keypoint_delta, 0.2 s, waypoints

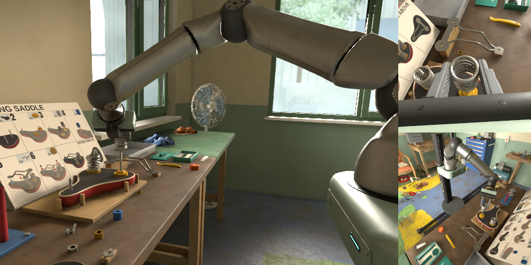R -244 137 796, -9 58 81, 99 0 11, 38. Base. Camera 313, 0 15 99, 100 -3 0

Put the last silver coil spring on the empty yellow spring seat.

R500540500538500504462500496
